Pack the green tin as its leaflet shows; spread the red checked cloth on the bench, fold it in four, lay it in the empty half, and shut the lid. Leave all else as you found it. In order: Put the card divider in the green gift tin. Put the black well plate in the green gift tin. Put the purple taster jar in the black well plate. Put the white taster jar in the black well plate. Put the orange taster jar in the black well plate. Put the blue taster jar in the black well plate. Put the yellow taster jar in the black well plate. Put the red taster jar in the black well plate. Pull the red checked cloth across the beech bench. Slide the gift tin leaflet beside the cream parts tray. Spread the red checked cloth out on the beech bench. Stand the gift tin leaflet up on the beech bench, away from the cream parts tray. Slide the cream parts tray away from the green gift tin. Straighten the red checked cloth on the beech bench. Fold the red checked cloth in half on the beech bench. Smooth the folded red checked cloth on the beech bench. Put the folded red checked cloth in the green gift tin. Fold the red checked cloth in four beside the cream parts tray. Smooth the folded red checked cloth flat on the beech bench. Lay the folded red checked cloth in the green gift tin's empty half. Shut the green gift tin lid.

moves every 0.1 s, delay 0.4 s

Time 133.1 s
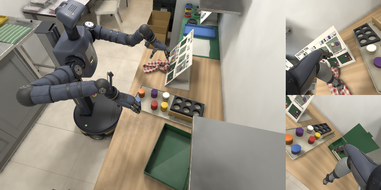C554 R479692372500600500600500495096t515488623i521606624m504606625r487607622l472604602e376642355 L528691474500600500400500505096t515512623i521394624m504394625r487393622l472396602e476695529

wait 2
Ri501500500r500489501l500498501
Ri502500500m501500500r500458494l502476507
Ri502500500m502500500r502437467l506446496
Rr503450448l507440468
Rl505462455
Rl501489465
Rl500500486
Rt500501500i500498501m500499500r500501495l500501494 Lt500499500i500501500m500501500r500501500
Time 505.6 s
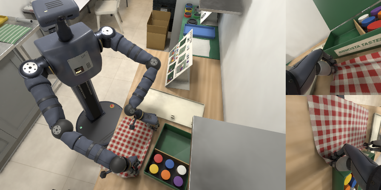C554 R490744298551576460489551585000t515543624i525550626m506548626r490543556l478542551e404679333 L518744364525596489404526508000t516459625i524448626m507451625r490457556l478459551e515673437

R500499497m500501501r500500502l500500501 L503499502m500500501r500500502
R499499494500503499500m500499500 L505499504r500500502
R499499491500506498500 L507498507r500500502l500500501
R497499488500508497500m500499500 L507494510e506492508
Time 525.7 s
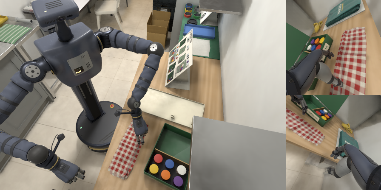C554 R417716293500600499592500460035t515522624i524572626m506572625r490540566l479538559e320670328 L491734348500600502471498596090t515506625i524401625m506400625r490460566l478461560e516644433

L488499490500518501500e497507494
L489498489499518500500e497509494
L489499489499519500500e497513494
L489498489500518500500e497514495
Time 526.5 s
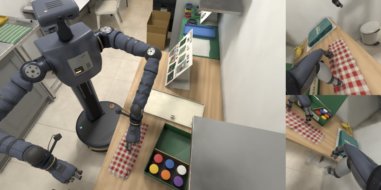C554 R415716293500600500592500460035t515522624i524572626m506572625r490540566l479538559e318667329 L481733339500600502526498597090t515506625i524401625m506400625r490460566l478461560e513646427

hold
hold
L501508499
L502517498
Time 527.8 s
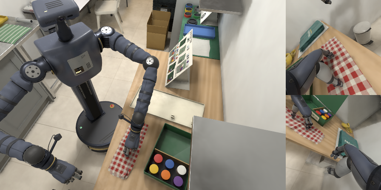C554 R415716293500600500592500460035t515522624i524572626m506572625r490540566l479538559e318667329 L480745336500600501538499593090t515506625i524401625m506400625r490460566l478461560e510660424

Li500506500m500506500
Lt500496499i500506500
Lt500496500i500506500m500506501
Lt500495500i500506500m500506501
Lt500494500i500506500
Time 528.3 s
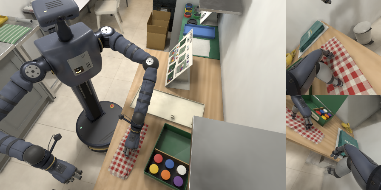C554 R415716293500600500592500460035t515522624i524572626m506572625r490540566l479538559e318667329 L480745335500600501538499593085t515504625i524404625m506402625r490460566l478461560e510661425

Li500506500m500505500
Lt500495500i500506500m500505500
Lt500495500i500506500m500505500
Lt500495500i500505500m500505500
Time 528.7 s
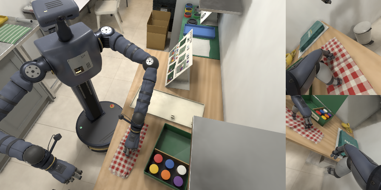C554 R415716293500600500592500460035t515522624i524572626m506572625r490540566l479538559e318667329 L480745335500600500538500593073t515498624i524412625m506407625r490460566l478461560e510661424

Lt500495500i500505500m500505500
Lt500495500i500505500m500505500
Lt500496500i500505500m500505500
Lt500496500i500505500m500505500
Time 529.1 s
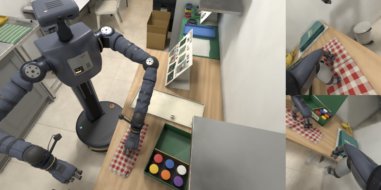C554 R415716293500600500592500460035t515522624i524572626m506572625r490540566l479538559e318667329 L480745335500600500538499593061t515492624i524418625m506412625r490460566l478461560e510661424

Lt500496500i500505500m500505500
Lt500496500i499505500m500504500
Lt500496500i499505500m500504500
Lt500496500i500505500m500504500
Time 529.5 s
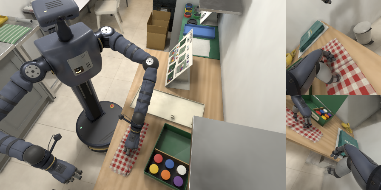C554 R415716293500600500592500460035t515522624i524572626m506572625r490540566l479538559e318667329 L480745335500600501538499593051t515486624i524423625m506418625r490460566l478461560e510661424

Lt500496500i500505500m500504500
Lt500496500i500505500m500504500
Lt500496500i500505500m500504500
Lt500496500i500505500m500504500
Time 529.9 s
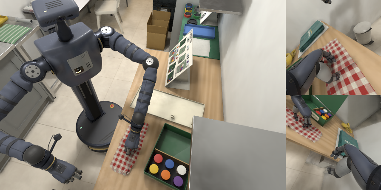C554 R415716293500600500592500460035t515522624i524572626m506572625r490540566l479538559e318667329 L480745335500600501538499593041t515482624i524428625m506423625r490460566l478461560e510661424

Lt500496500i500505500m500504500
Lt500496500i500505500m500504500
Lt500495500i500505500m500504500
Lt500495500i500505500m500504501
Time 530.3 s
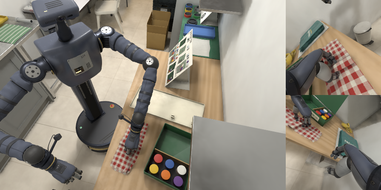C554 R415716293500600500592500460035t515522624i524572626m506572625r490540566l479538559e318667329 L480745335500600501537499593032t515478624i524433625m506428625r490460566l478461560e510661424

Lt500495500i500506500m500504501
Lt500495500i500506500m500505500
Lt500495500i500506500m500506500
Lt500495500i500506500m500506500
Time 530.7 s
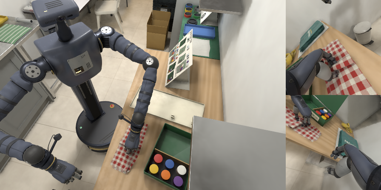C554 R415716293500600500592500460035t515522624i524572626m506572625r490540566l479538559e318667329 L480745335500600501537499593022t515473625i524438626m506433625r490460566l478461560e510661424

Lt500494500i500507500m500505500
Lt500494500i499507499m500506500
Lt500493499i499506498m500506499
Lt500492499m500506499
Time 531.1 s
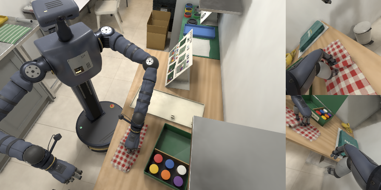C554 R415716293500600500592500460035t515522624i524572626m506572625r490540566l479538559e318667329 L480745335500600501537499593010t515468625i524445626m506439626r490460566l478461560e510661424

Lt500496499m500506500
Lm500506499
Lm500507499
Lt501489497i499502499m500504498l501500499
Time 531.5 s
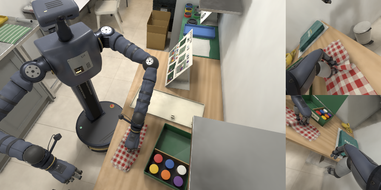C554 R415716293500600500592500460035t515522624i524572626m506572625r490540566l479538559e318667329 L480745335500600501537499593002t515465626i524450625m506445626r490460566l478461560e510660424

Lt502477492i497507497m499508495r500499498l501499498
Lt504467485i495512494m498513491r500500497l501500497
Lt505466484i495514494m498515491l501500497
Li497516493r500500497l501500497
Lr500500497
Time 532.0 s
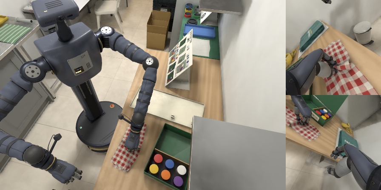C554 R415716293500600500592500460035t515522624i524572626m506572625r490540566l479538559e318667329 L480745335500600501538499593000t514464625i524451625m507449626r490460566l478461560e510660424

Lr500500497l500500498
Li494513494r500499497l500500498
Ll500500498
L500499501r500499497l500499498e500496499
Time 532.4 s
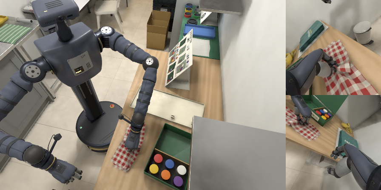C554 R415716293500600500592500460035t515522624i524572626m506572625r490540566l479538559e318667329 L480745335500600501538499593000t513460624i525452625m506449625r490460563l479461556e510660424

L500494501i495515493e501491500
L500488500r500499498l500499499
L500484500l500499499
L500484500t505468484m499515491r500499499
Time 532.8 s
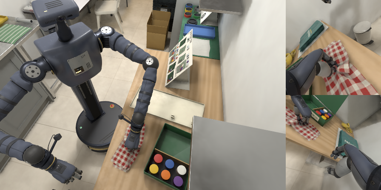C554 R415716293500600500592500460035t515522624i524572626m506572625r490540566l479538559e318667329 L480745335500600501538499593000t513459624i523451625m506449625r490459559l479461554e510660424

L500486500r500499499l500499499
L500490500
Lr499499499
hold
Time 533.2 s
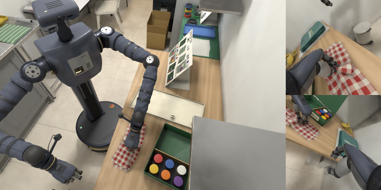C554 R415716293500600500592500460035t515522624i524572626m506572625r490540566l479538559e318667329 L480741336500600501538499593000t513460624i525453625m506449625r490458557l478459552e511657425

hold
hold
hold
hold
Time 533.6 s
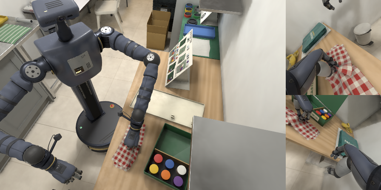C554 R415716293500600500592500460035t515522624i524572626m506572625r490540566l479538559e318667329 L480737336500600501538499593000t514460624i525453625m506449625r490458556l478458551e512654425

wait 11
L500503500t505470486i494511495m499513493
L500506500t503491497i498495501m500495500r500501502l501501502
L500508500t502526503i503469504m502467503r501502507l501501503
L500508500t503543501i502456501m502455501r501502506l500501505
L500507501t501545500i501463499l500501504
L500506501i498480497m500480497r500500502
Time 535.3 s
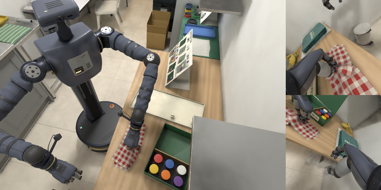C554 R415716293500600500592500460035t515522624i524572626m506572625r490540566l479538559e318667329 L480738336500600501538499593000t513459624i524452625m505449625r489457556l478458551e511655425

Li499490498r500500502l500500502
L500501500i499494499m500497499
Lr500500502l500500502
Lr500500502l501501502
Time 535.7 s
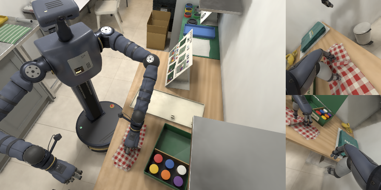C554 R415716293500600500592500460035t515522624i524572626m506572625r490540566l479538559e318667329 L480741336500600501538499593071t515496626i525411628m506408627r490460562l478460556e511657425

L500500500l501501502
hold
L500499502
L501498503
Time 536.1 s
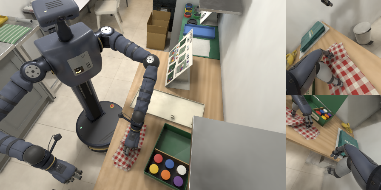C554 R415716293500600500592500460035t515522624i524572626m506572625r490540566l479538559e318667329 L480742336500600501538499593090t515506625i524401626m507401625r490460564l478460558e511658425

L502497504499500500500
L502497504
L502498504
L501498503
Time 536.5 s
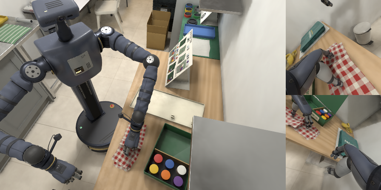C554 R415716293500600500592500460035t515522624i524572626m506572625r490540566l479538559e318667329 L480742336500600501538499593090t515506625i524401626m506401625r490460566l479461560e511657425

L501498503
L501497504
L502497504499500500500
L502498504e502495502
